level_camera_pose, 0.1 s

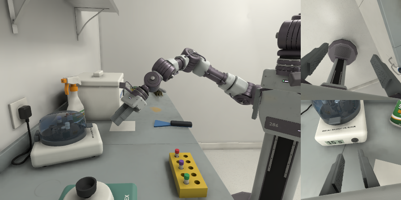R -135 283 642, -65 64 -41, -54 0 84, 31. L 364 186 469, 0 100 0, -75 0 66, 104. Camera 348, 1 28 96, 100 -3 0
R466571411435564459446500584031 L591546367500600500425500566104

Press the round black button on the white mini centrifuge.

R471562413436564459446500584071
